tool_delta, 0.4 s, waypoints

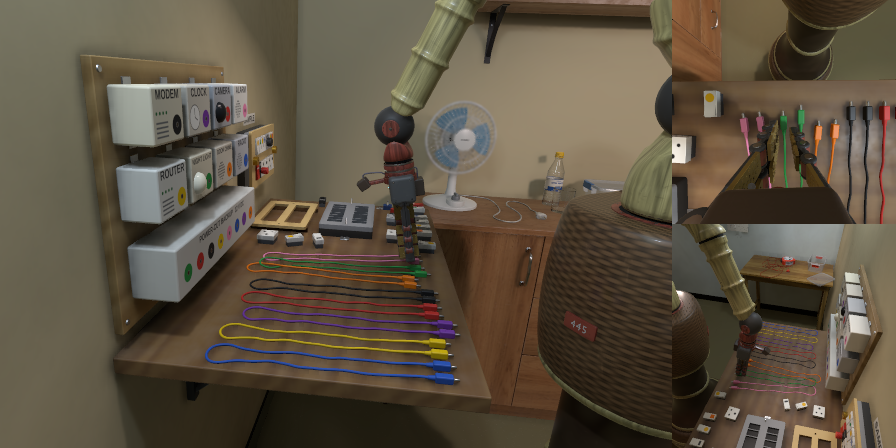R 179 359 929, 20 98 -1, -7 0 -100, 18. Base. Camera 405, 1 31 95, 100 -4 0

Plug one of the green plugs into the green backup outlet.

R496500521500500500500 B501500501
